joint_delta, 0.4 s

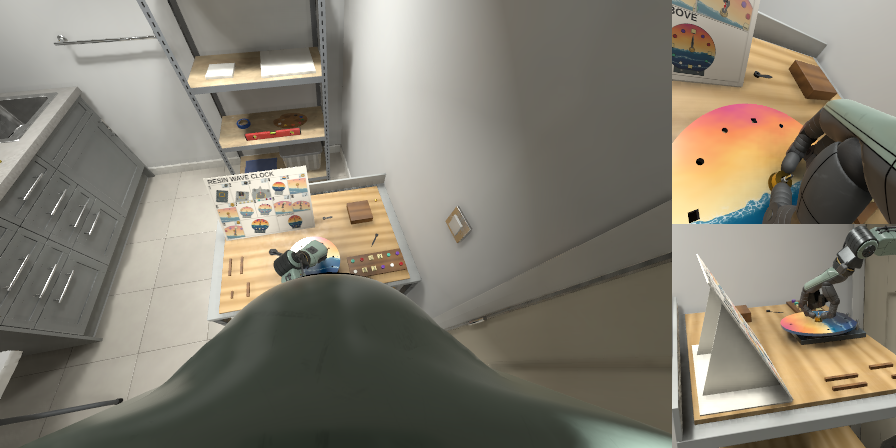R joints -25 -7 100 -34 -77 67, 490 75 61, 1 0 -100, 77 -63 1, 7, tips 23 37 128, 24 72 131, 8 54 76, -13 52 67. Torso joints 822. Base. Camera 99 -2 968, 53 -2 -85, -4 -100 0

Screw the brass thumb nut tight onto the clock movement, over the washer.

R466580417468310763493t499505498i501492496m500500500r500500500 B500500500
